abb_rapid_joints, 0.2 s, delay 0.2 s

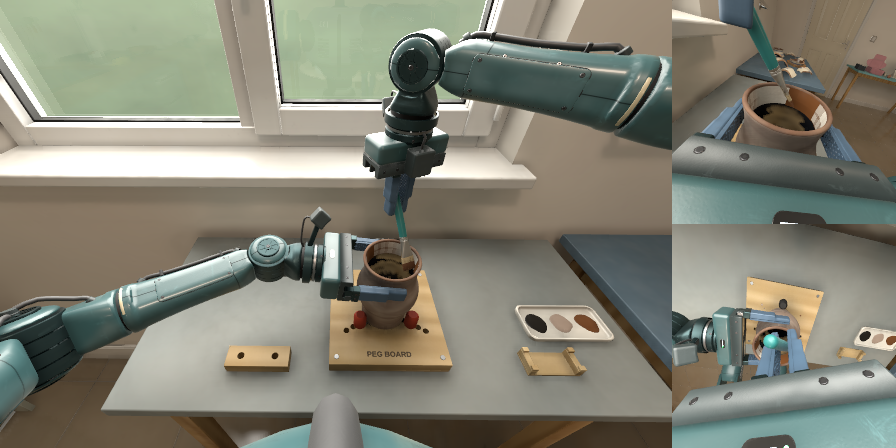R joints 105 27 -95 87 104 -93 37, 492 -98 242, 0 1 -100, 39 -92 -1, 11. L joints 52 29 -73 95 135 -30 101, 434 -97 150, -1 -99 -12, -100 1 0, 93. Torso joints 320. Base. Head 0 40. Camera 114 0 518, 77 0 -64, 0 -100 0
T_ROB_R: MoveAbsJ [105.5,26.5,-94.9,86.7,104.1,-92.6,37.1], vmax, fine, tool0;
T_ROB_R: g_MoveTo 11.3;
T_ROB_L: MoveAbsJ [52.4,29.1,-73.3,94.7,135.2,-30.2,100.7], vmax, fine, tool0;
T_ROB_L: g_MoveTo 92.7;
Set_torso [320.5];
Set_base [0.0,0.0,0.0];
Set_head [0.0,40.0];

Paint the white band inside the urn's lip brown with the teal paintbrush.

T_ROB_R: MoveAbsJ [103.6,20.9,-91.8,85.7,102.7,-94.0,-2.6], vmax, fine, tool0;
T_ROB_R: g_MoveTo 0.3;
T_ROB_L: MoveAbsJ [52.4,29.2,-73.3,94.7,135.2,-30.2,100.6], vmax, fine, tool0;
T_ROB_L: g_MoveTo 82.9;
Set_base [-0.1,0.1,0.0];
Set_head [-0.2,39.9];
